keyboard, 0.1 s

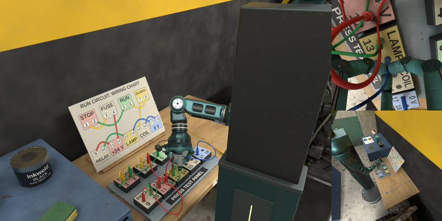R 28 688 790, -1 100 0, 2 0 100, 6, tips 0 -10 137, 11 6 137, -10 6 137. Base. Camera 757, -2 48 87, 100 4 0

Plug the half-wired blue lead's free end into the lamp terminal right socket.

> f3 s1 z15
